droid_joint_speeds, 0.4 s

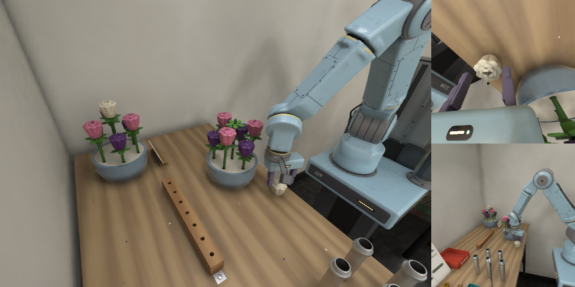R joints -15 30 -28 124 21 38 64, 473 -38 54, 2 5 -100, 94 -33 0, 58. Torso joints 504. Base. Camera 870 260 482, -45 -71 -54, -85 52 3

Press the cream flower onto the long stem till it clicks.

[0.05, 0.06, 0.07, 0.05, 0.11, -0.12, -0.06, 0.43, 0.000, 0.000, 0.000, 0.000]
